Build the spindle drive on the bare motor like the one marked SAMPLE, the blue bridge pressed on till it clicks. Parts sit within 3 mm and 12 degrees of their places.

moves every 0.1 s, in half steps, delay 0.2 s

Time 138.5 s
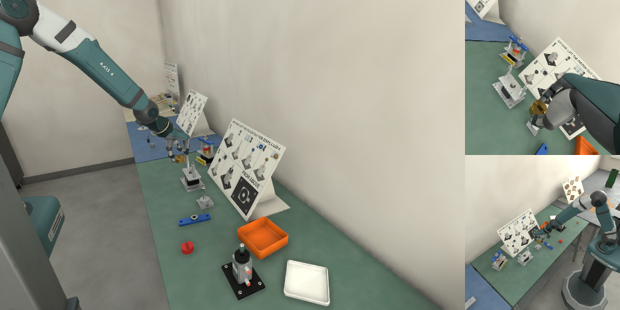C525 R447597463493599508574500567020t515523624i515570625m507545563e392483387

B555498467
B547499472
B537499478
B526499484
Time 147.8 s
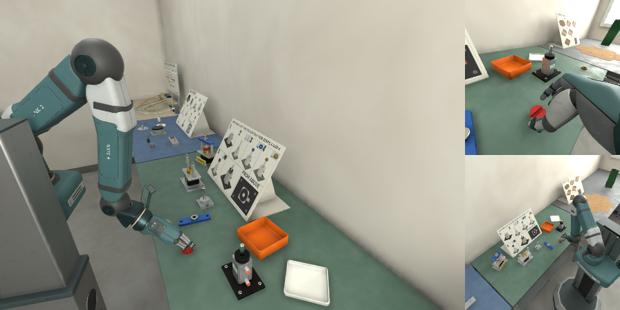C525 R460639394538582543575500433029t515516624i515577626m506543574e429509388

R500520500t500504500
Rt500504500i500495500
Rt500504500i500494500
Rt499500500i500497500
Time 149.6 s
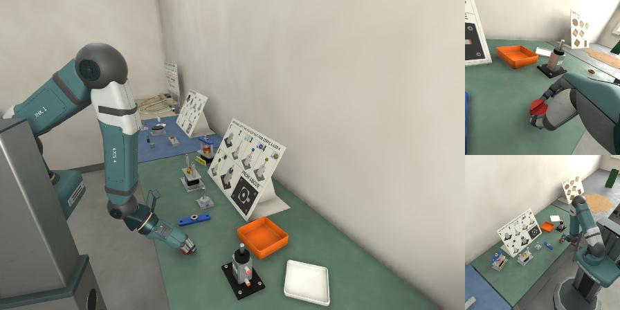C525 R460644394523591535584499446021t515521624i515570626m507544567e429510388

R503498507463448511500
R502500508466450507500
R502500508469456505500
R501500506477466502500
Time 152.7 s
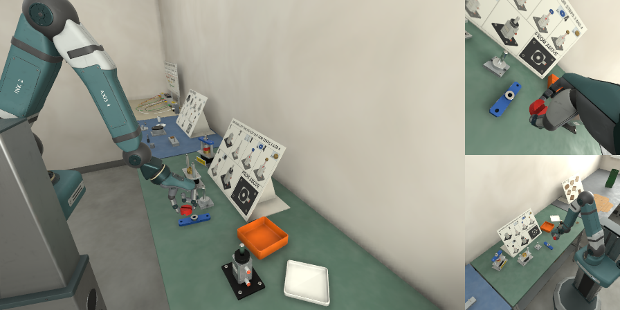C525 R458622414502600495597500525020t515522624i516569625m507544564e402485402

R483474620503472501500
R483476620503472501500
R483476620503474501500
R483474620503476501500
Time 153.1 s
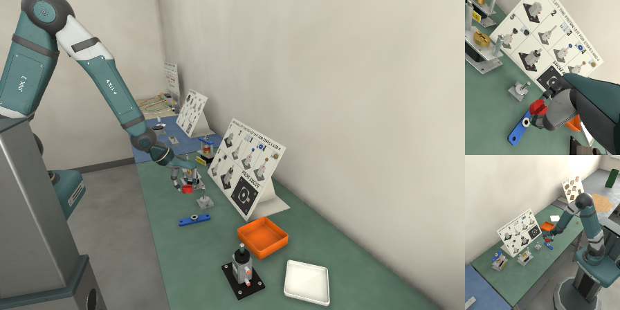C525 R455615440502600496588500547020t515522624i516570625m507545564e396483410

R481474621503476501500
R480474619503478501500
R482476618503478501500
R483482616503480501500
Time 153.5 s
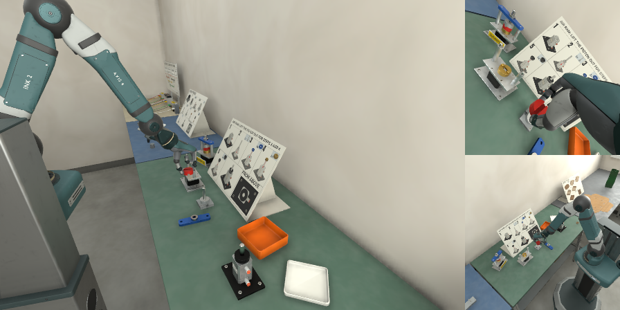C525 R453610463502600497579500562020t515522624i516569625m507545564e392483416

R482490610503482501500
R485512591501486502500
R488536569501490502500t502513498i501487497m500501499
R492554544502494499500
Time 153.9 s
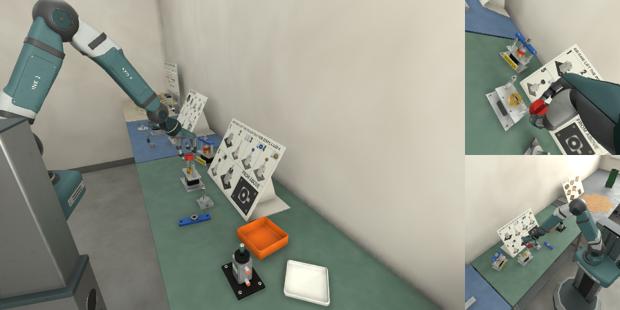C525 R450606486502600498569500572020t515522624i516570625m507545564e391486424

R495560522
R496554511
R497542503
R498524501500500500500
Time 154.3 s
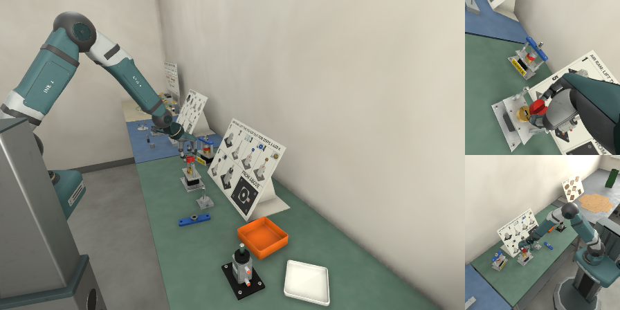C525 R449616496502600498565500576020t516522624i515569625m507546563e396492433

hold
hold
hold
hold
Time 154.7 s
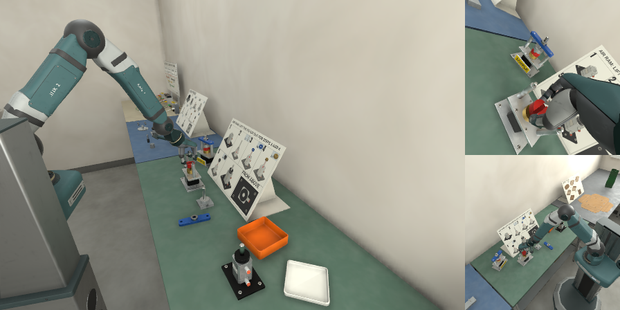C525 R448621496502600499565500576020t516522624i515569625m507546563e398496436

R500506500499498498500
R498512501498496496500
R498512501
R500510500
R500508500500500500500
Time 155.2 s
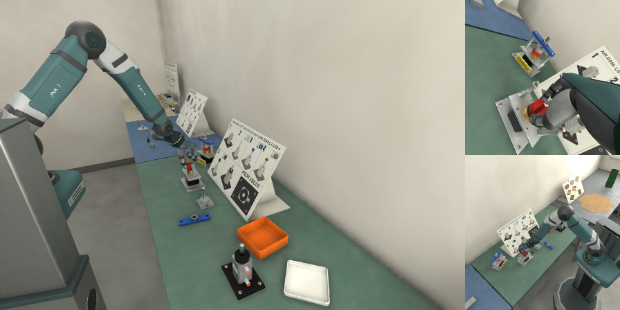C525 R448623496503600498564500577020t516522624i515569625m507546563e399496437

R500508500
hold
hold
hold
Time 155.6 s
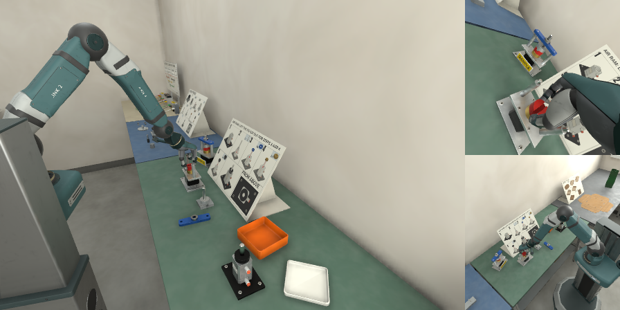C525 R448625496503600498563500577020t516522624i515569625m507546563e399498438

Rt500507499i501493499
Rt500501500i500499500
Rt500498500i500502500
Rt500496500i500504500
Rt500494500i500506500m500499503
Ri500506500m500499506
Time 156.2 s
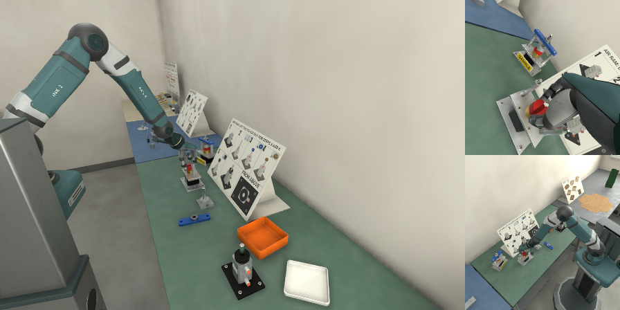C525 R448625496503600498563500577022t516521625i515571626m507546563e400498438

Rt500498500i500503500
Ri500501500m500500506
R500490500m500500505
R500472500m500499505
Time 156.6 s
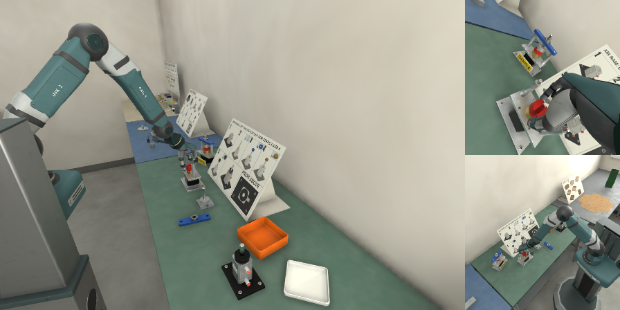C525 R448625496503600498563500577030t516516625i515577625m507544568e400498438

R499448498
R499426498
R502422495
R507440486498502501500
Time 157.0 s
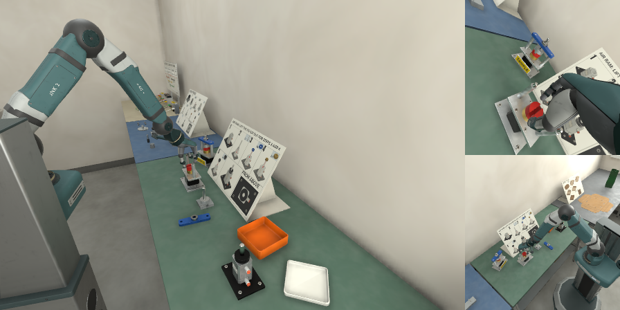C525 R448619496503600498563499577029t516516624i515577625m507544574e397494435

R511464477498504501500
R514482474500506500500
R511492477500506500500
R508496488
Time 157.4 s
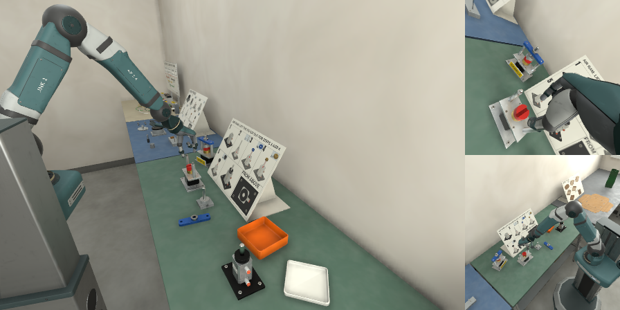C525 R449607494503600498565500576029t516516624i515577625m507543574e392488428

hold
hold
hold
Rt499499500i500502500m500500501
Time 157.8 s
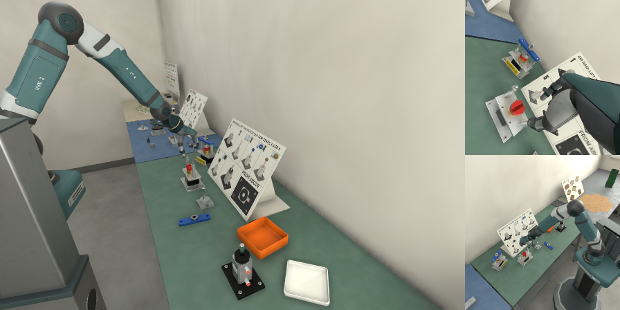C525 R451605491503600498567500575029t516516624i515577625m507543574e392487426

Rt499493501i502509501m499501512
Rt499483501i504516501m498515535
Rt500476499i505523499m499537547
Rt501479498i506520498m501558538
Ri505512498m502548518
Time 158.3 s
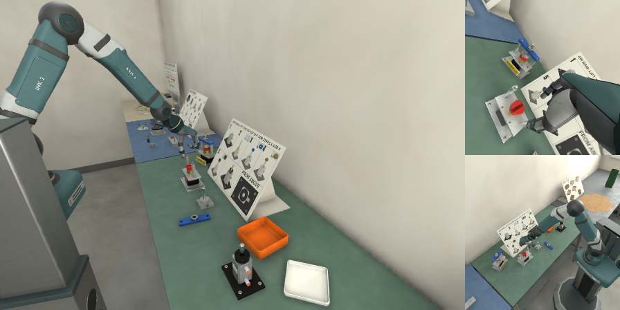C525 R451605491503600498567500575041t515509625i517586627m506544588e392487426

Ri504505499m501530502
hold
hold
R506508484503508503500t500515501i500488501m500488500
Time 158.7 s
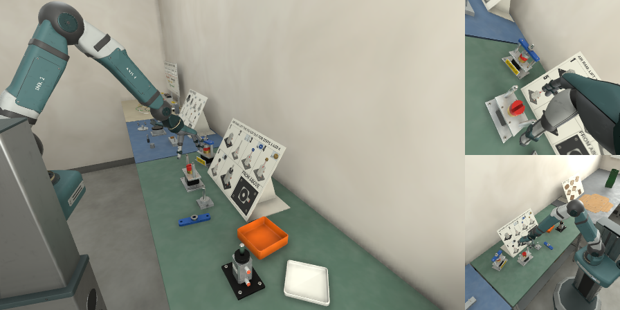C525 R451605491503600498566500575096t515489623i523606624m506602626e392487426

R513516465507520506500t499516501
R524528438511534510500t499514500i500487500m500488500
R533540414515548513500t500511500i500489500m500488500
R539546398520556515500t500512500i500488500m500488500
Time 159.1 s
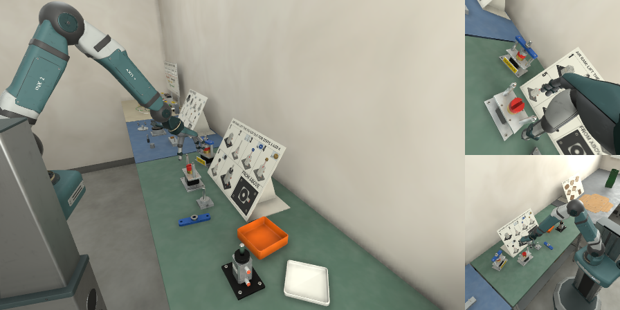C525 R452607488501600500571499570081t516500625i524596626m506596625e393487425

R539548394523558511500t500507500i500488500m500488500
R537546399521554508500t500505500i500495500m500495500
R531540411519546507500t500499500i500500499m501500500
R523530432513534505500t500504500i500499500m500498500
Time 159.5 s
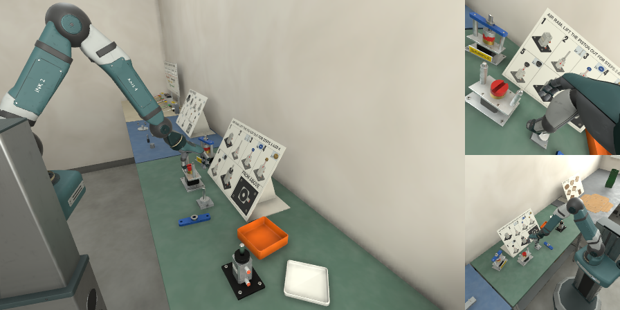C525 R458616469494599515592500539055t515513624i524582625m506583625e400489421

R516518453510522502500t500502500i500498500
R508510474504512500500t500504499i500497500
Rt500499500i500500501
Rt500499500i500499500
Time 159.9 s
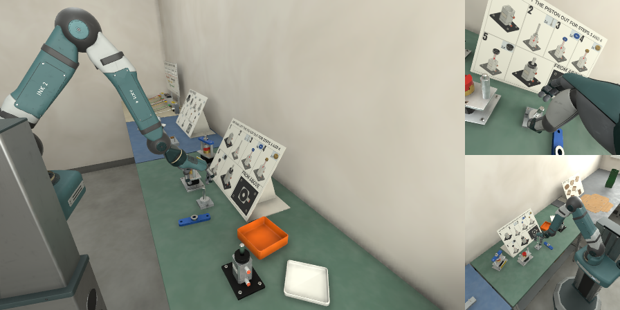C525 R463622456496596527599500514050t515515624i524580625m506580625e406491418

Rt500499500
Ri500499500
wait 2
R509518500
R517536499t500501501i500499500m500499500
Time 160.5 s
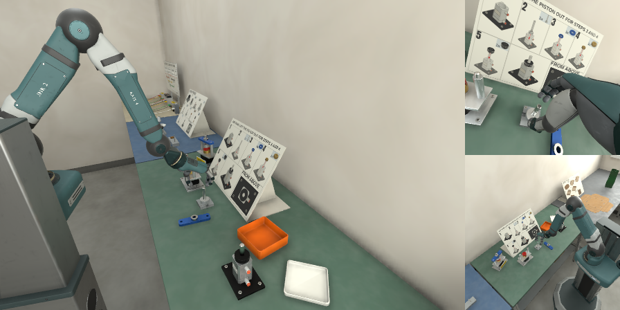C525 R463623455497596528599500512048t515515624i524578626m506579625e407492418

R522550499500502500500
R522554499t500501500
R512550497500502500500
R505544497
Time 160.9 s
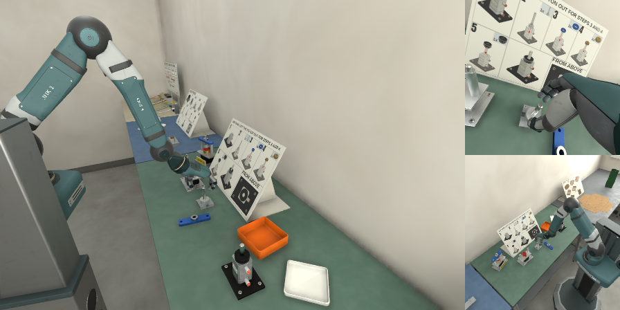C525 R466629455497596527599500512047t515516625i524578626m506578625e412497420

R502536499
R500530500
R499518498
R499508498
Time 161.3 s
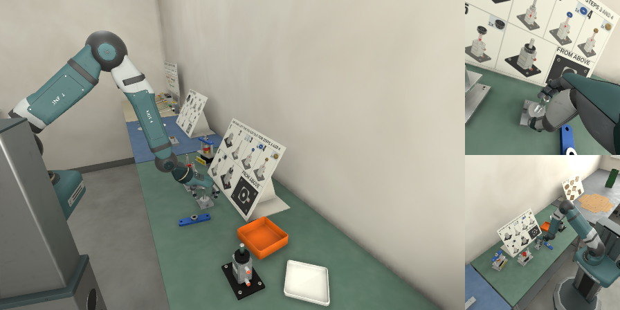C525 R468637455497596527599500511046t515516624i524577626m506578625e418504422

hold
Rt500505500i500494500m500495500
hold
Ri500494500m500495500
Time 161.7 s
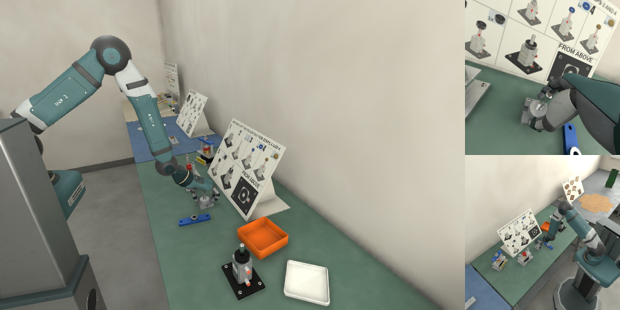C525 R468640454497596527599500511046t515516624i524577626m506578625e420506423

Rt500504500i500494500m500495500
Rt500504500i500494500m500495500
Rt500499500i500498499m500495500
Ri500499499m500495500
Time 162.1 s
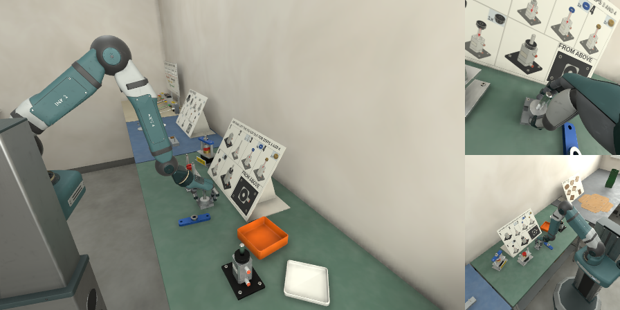C525 R468641454497596527599500511036t515521624i524571626m506572625e420506423

Rt500502500i500496499m500499500
Rt500508499i500495500
Rt500510498m500500499
Ri499495499m500499499
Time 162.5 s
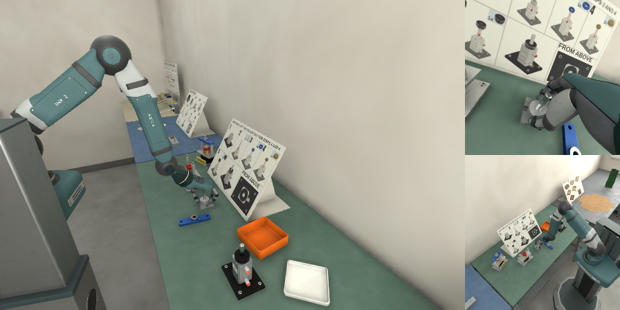C525 R468641454497596527599500511034t515519625i524569625m506568625e420506423

Rt501508499m500498500
hold
Rm500497500
hold
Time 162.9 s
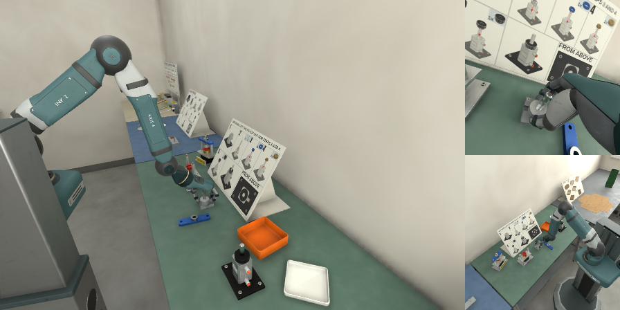C525 R468641454497596527599500511032t515522624i524568626m506569625e420506423

R500498500
R498486501
R496474500
R479474497500498500500
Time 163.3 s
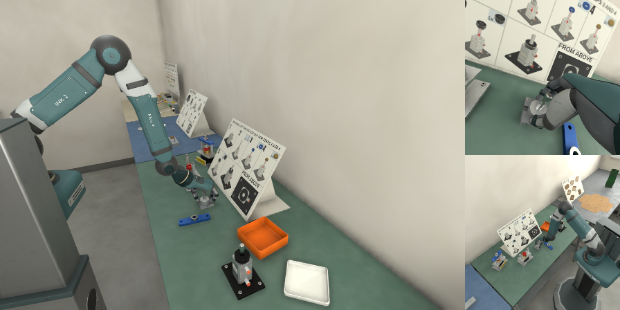C525 R468640454497596527599500511032t515521624i524568626m506569625e420506423

R457484493
R430496491500494500500
R413504488500492500500
R422512488500494500500
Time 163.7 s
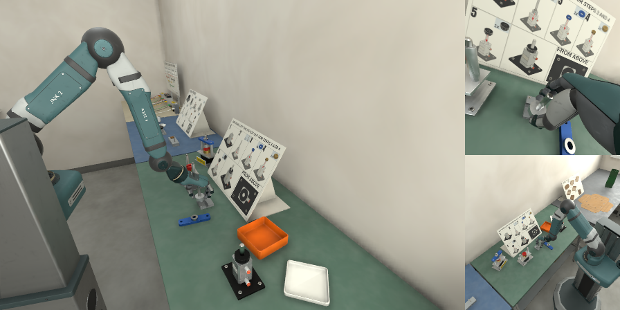C525 R462636453497596527599500512032t515521624i524568626m506569625e416502422

R444520493500496500500
R471528498
R487526501
R496516502
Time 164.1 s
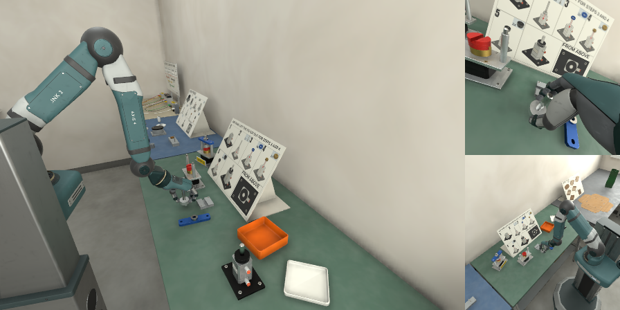C525 R448639451496596527599500516032t515521624i524568626m506569625e415501424

R498506501500500500500
hold
R500500500
R500500500498498501500
R501500502493492499500
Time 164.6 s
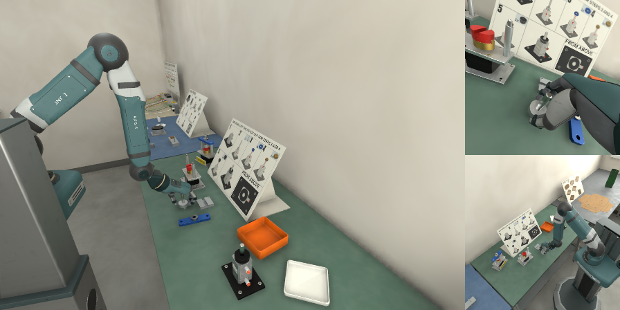C525 R447642451496596527599500517032t515521624i524568626m506568625e417505426

R502500504486482498500
R500502504477468493500
R499502507470456487500
R497500508466448485500
